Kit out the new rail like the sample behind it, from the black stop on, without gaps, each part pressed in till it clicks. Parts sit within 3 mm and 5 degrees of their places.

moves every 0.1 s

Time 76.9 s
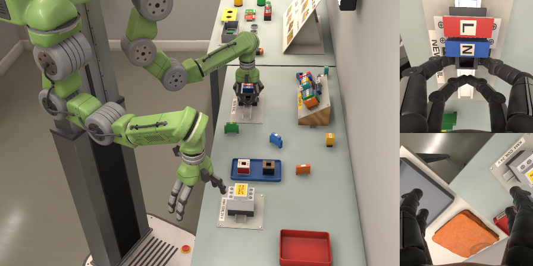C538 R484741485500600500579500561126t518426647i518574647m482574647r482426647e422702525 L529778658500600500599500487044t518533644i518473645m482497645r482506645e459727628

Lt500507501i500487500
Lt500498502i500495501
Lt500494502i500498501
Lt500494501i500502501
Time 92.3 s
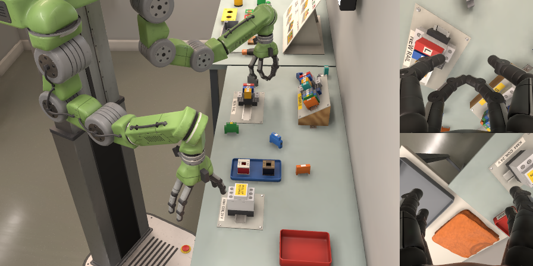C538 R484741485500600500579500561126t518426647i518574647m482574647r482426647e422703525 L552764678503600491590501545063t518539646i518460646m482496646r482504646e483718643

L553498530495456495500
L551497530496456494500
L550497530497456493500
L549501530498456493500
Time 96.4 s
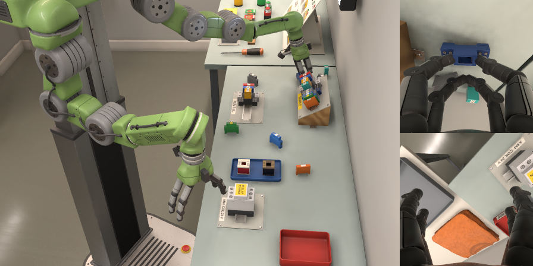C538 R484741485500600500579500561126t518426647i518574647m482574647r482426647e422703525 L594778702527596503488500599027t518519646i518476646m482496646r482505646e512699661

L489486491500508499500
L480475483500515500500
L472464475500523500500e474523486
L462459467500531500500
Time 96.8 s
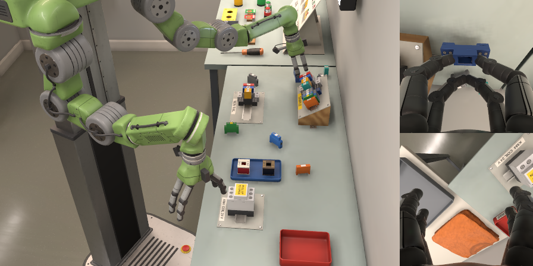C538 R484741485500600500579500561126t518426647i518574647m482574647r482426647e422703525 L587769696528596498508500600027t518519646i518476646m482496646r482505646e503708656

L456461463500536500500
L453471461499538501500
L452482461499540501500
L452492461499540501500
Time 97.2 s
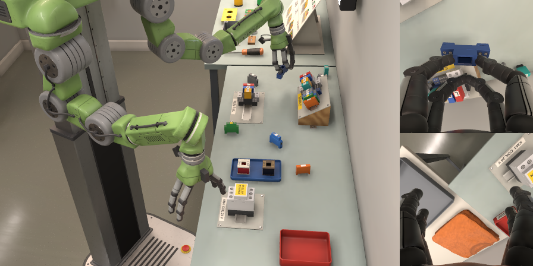C538 R484741485500600500579500561126t518426647i518574647m482574647r482426647e422703525 L568757680524596485557499582027t518519646i518476646m482496646r482505646e490714649

L451497461499540501500
L451500461499540501500
L451500462499540501500
L452500463499539502500
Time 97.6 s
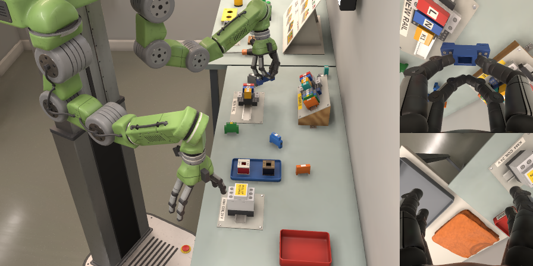C538 R484741485500600500579500561126t518426647i518574647m482574647r482426647e422703525 L548756664512596475592498539027t518519646i518476646m482496646r482505646e477717640

L453500465499537502500
L460503471499532501500
L469507478499525501500
L480514485499516501500
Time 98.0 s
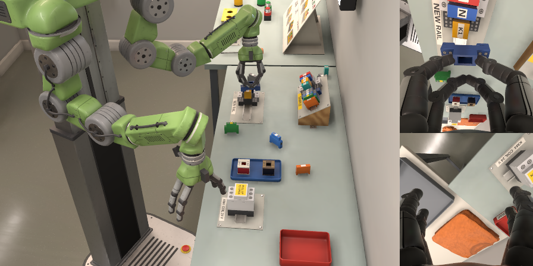C538 R484741485500600500579500561126t518426647i518574647m482574647r482426647e422703525 L531757651499596473600499495027t518519646i518476646m482496646r482505646e466716633

L489521492499509501500
L495525497499504501500
L498524500
L499518501
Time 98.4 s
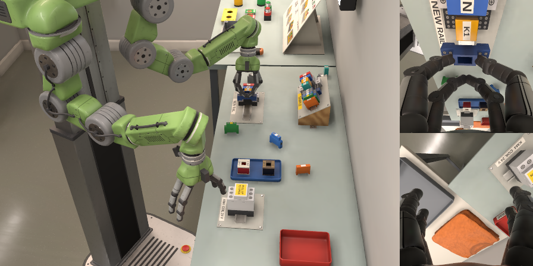C538 R484741485500600500579500561126t518426647i518574647m482574647r482426647e422703525 L528767649496596472599501487027t518519646i518476646m482496646r482505646e464722631

L499510500
L499504500
hold
L498500500
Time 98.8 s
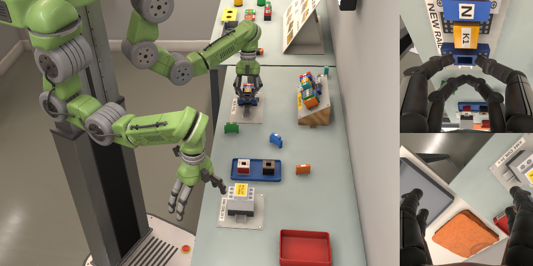C538 R484741485500600500579500561126t518426647i518574647m482574647r482426647e422703525 L529770650496596472599500487027t518519646i518476646m482496646r482505646e464724631

hold
hold
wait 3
L499500500
hold
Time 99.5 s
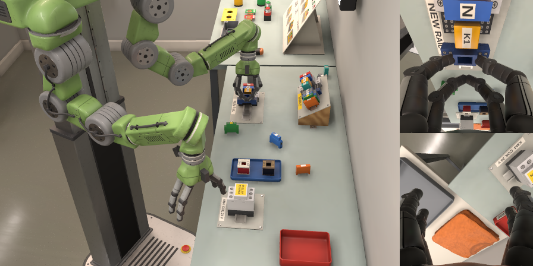C538 R484741485500600500579500561126t518426647i518574647m482574647r482426647e422703525 L528770649496596472599500487027t518519646i518476646m482496646r482505646e464724631

hold
hold
L500502502
L501506504
L501508506
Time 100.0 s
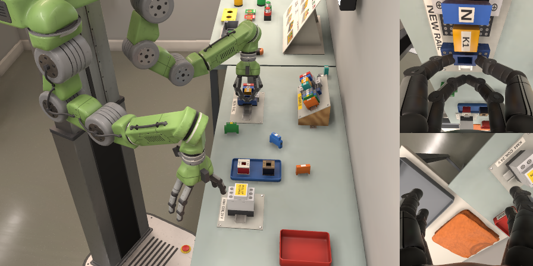C538 R484741485500600500579500561126t518426647i518574647m482574647r482426647e422703525 L529772650496596472599500487027t518519646i518476646m482496646r482505646e465725632

L500509506e502502502
L500509504e500501501
L499508502501500500500
L498508500
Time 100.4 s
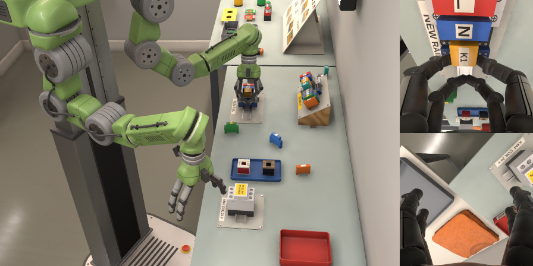C538 R484741485500600500579500561126t518426647i518574647m482574647r482426647e422703525 L529776652496596472599501487027t518519646i518476646m482496646r482505646e465726632

L498508500
L497510499
L497513499
L497515499
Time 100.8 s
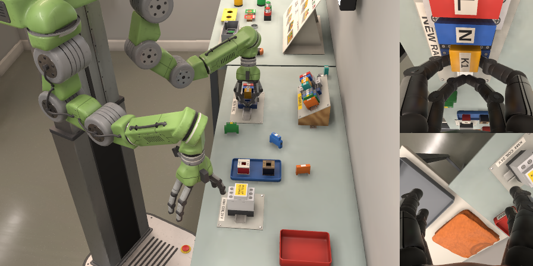C538 R483741485500600500579500561126t518426647i518574647m482574647r482426647e422703525 L529778652496596473599500487027t518519645i518476645m482496646r482505646e465727632

L496516499
L496516499
L496515499498500501500i500542479
L497511500
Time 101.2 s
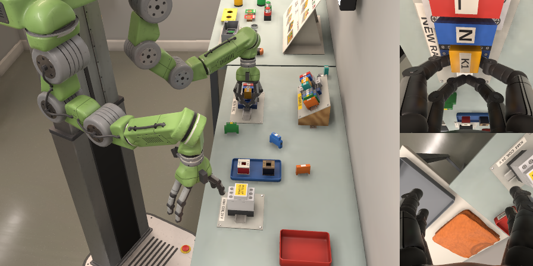C538 R483741484500600500579499561126t518426647i518574647m482574647r482426647e422703525 L529778652498597475599499487027t518519645i518476645m482496646r482505646e465728632

L498507500
L499502500
L499498501
L499497501
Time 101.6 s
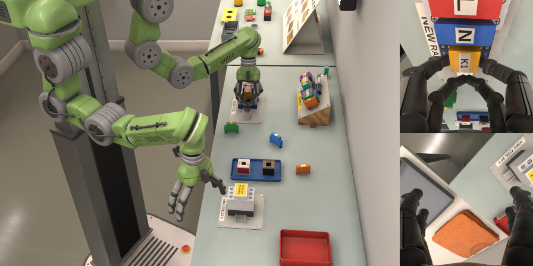C538 R484741485500600500579500561126t518426647i518574647m482574647r482426647e422703525 L529778652496596473599500487027t518519645i518476645m482496646r482505646e465727632

hold
hold
Lt500490495i500524491
Lt500519500i500488500
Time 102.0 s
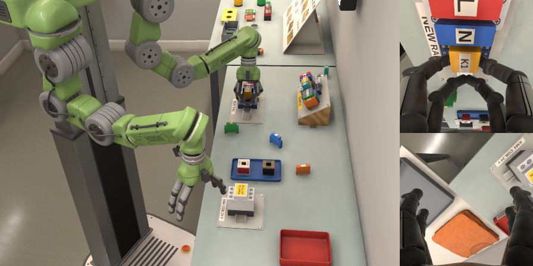C538 R484741485500600500579500561126t518426647i518574647m482574647r482426647e422703525 L529778652496596472599500487028t518520645i518476645m482496646r482505646e465727632

Lt500518499
Lt500518499
Lt500508500i500489500r500459468
Lt500500502i500497501
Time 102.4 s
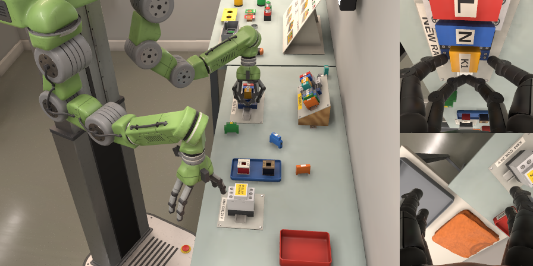C538 R484741485500600500579500561126t518426647i518574647m482574647r482426647e422703525 L529778652496596473599500487060t518539645i518463645m482496646r482505646e465727632

Lt500496502i500501501
hold
hold
hold
hold
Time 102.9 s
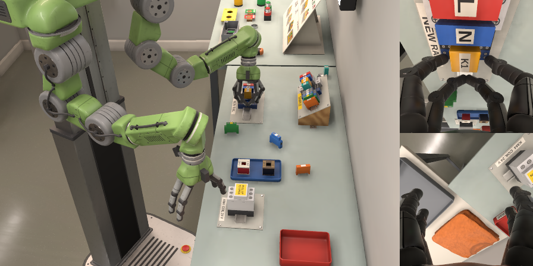C538 R484741485500600500579500561126t518426647i518574647m482574647r482426647e422703525 L529778652496596473599500487053t518534646i518465646m482496646r482505646e465727632

R496500494500501500500 L500495499500499500500
R493500487500503500500 L501488497501497500500
R486500476500506500500 L503478493503492500500
R479499465500509500500 L506468489505485500500
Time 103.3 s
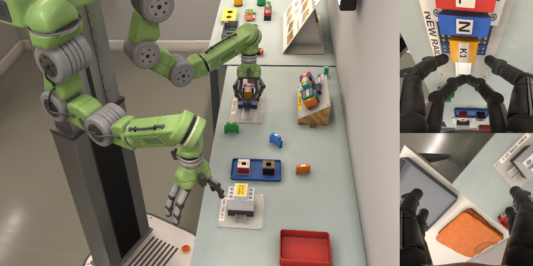C538 R481741480500600500582500558126t518426647i518574647m482574647r482426647e422703523 L530773651497597474600501492053t518534646i518465646m482496646r482505646e464725631

R470500454500513500500 L512456482507475500500
R463500449500516500500 L517448477509468501500
R456500449499518500500 L520449474509463502500
R451500453499518500500 L522457474508460503500
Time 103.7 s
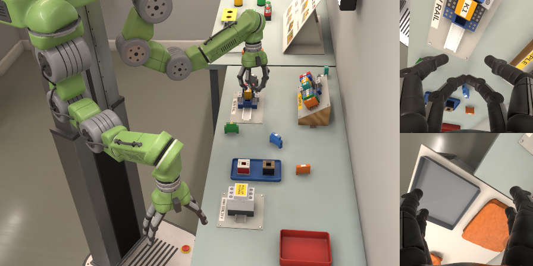C538 R467741460500600501592500539126t518426647i518574647m482574647r482426647e420702515 L537753643505599487594500535053t518534646i518465646m482496646r482505646e464715629

R445499460499520500500 L523468476506458504500
R440499468499521500500 L523478477504458504500
R436501479499521500500 L522489478503458504500e522486495
R433503488500521501500 L521496478502458503500e524494495
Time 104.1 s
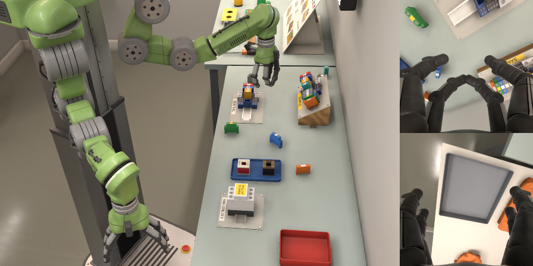C538 R443741446501600500599499510126t518426647i518574647m482574647r482426647e411704512 L547744632503600498558500582053t518534646i518465646m482496646r482505646e472706626

R432508499500520501500 L520499479501457502500
R433511507500519501500 L520499479500457501500
R434516515500518501500e480511526 L518500479500457501500e520492494
R437518520500517501500e483511528 L518500480500458501500e519493494
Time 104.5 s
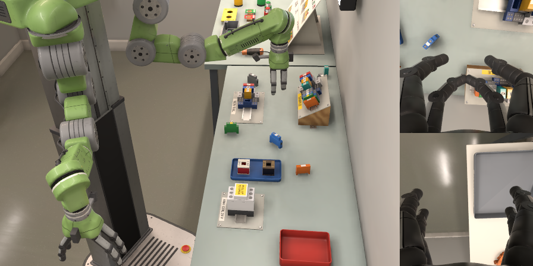C538 R414746447501600500598499482126t518426647i518574647m482574647r482426647e402707519 L555743623501600501499499600053t518534646i518465646m482496646r482505646e481702624

R446517522500514501500e488511527 L517500480499458500500e516491494
R456514521500511501500 L516499480499458499500e514489493
R470510516500507501500 L514499478500458499500
R481507511501505501500 L513499478500457499500
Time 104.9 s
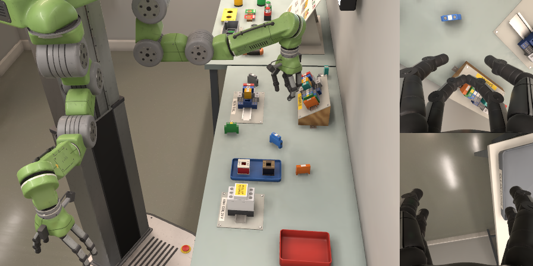C538 R396752455501600499594499466126t518426647i518574647m482574647r482426647e398712529 L562744614500600501442499582053t518534646i518465646m482496646r482505646e487697621

R491503505 L513499477500457499500
L513499476499457499500
L512500475499458499500
L511500475499458500500e513494490
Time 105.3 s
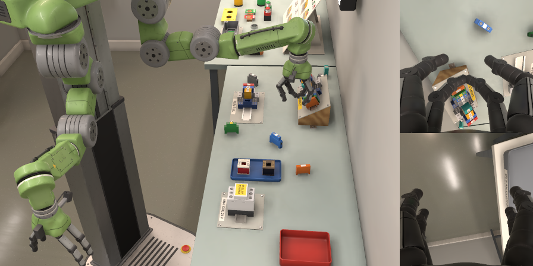C538 R394753456500600500593500464126t518426647i518574647m482574647r482426647e398712530 L568744604500600500406500533053t518534646i518465646m482496646r482505646e493692617

L510499474498458500500e513497490
L510499474498458499500e512496490
L511499472497458498500e510498489
L511500472496458498500e509498490
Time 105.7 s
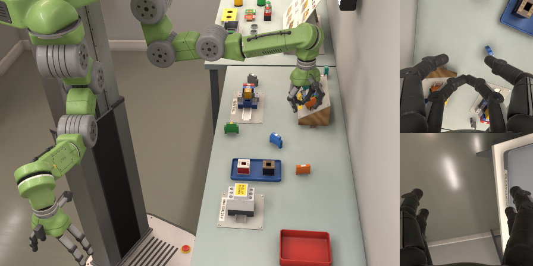C538 R394753456500600500593500464126t518426647i518574647m482574647r482426647e398712530 L573744593501600498404500473053t518534646i518465646m482496646r482505646e498690612

Re500499500 L511500471495458497500e507501489
Re500497500 L511500471495459496500e505503489
Re500497500 L509501473496464496500e503504490
L508499478496470496500
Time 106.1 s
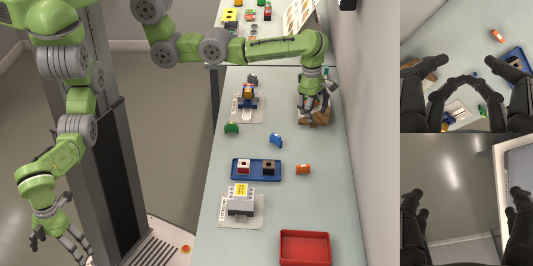C538 R394753456500600500593500464126t518426647i518574647m482574647r482426647e398711530 L578744580507600494434501425053t518534646i518465646m482496646r482505646e500691608

L505499485497479496500
L503500491498487497500
L501500496
hold
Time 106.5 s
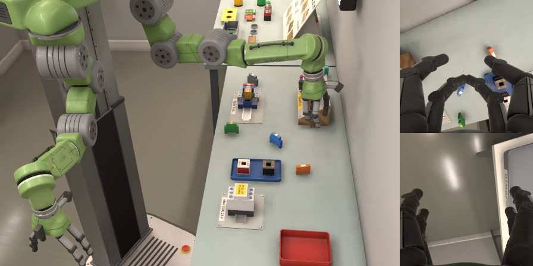C538 R394753456500600500593500464126t518426647i518574647m482574647r482426647e398711530 L580744575512599494452500412053t518534646i518465646m482496646r482505646e500691606

hold
hold
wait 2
L499499502500499500500
hold
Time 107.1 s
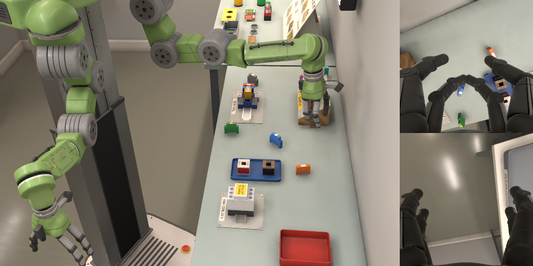C538 R394753456500600500593500464126t518426647i518574647m482574647r482426647e398711530 L580744576512599494452500412053t518534646i518465646m482496646r482505646e500691606

hold
L499500501
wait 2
B501506505
B502515513
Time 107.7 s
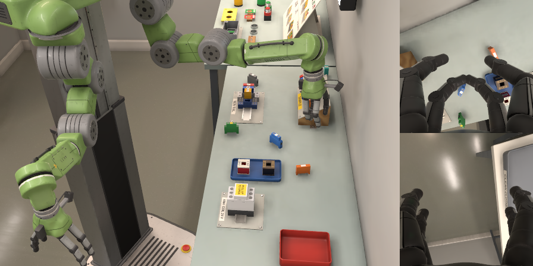C538 R395753457500600501594500465126t518426647i518574647m482574647r482426647e399711531 L580744578513599494453501412053t518534646i518465646m482496646r482505646e500691607

B502527522
B503537530
B503546538
B504553544
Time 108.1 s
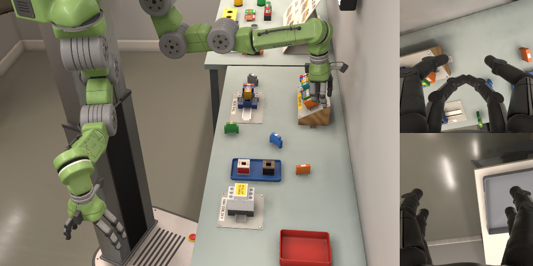C538 R418753470500600500597500474126t518426647i518574647m482574647r482426647e412711542 L591744608513599495461501408053t518534646i518465646m482496646r482505646e508691626

B504559548
B504562551
B504563552
B504562551
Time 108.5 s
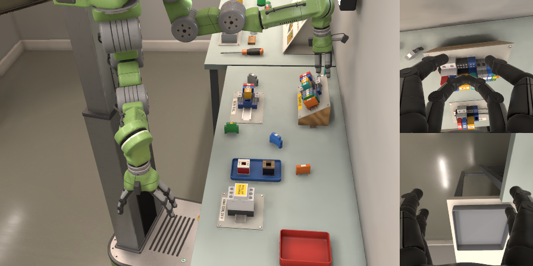C538 R451753494500600501599500488126t518426647i518574647m482574647r482426647e434711564 L601744656513599497475500403053t518534646i518465646m482496646r482505646e516691661

B504559548
B503554545
B503546539
B503537532
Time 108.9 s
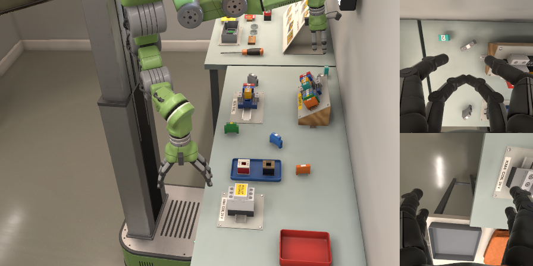C538 R475752520500600500600500501126t518426647i518574647m482574647r482426647e450711587 L604745699514599498488500401053t518534646i518465646m482496646r482505646e518691694

B502527523
B501517514
hold
hold
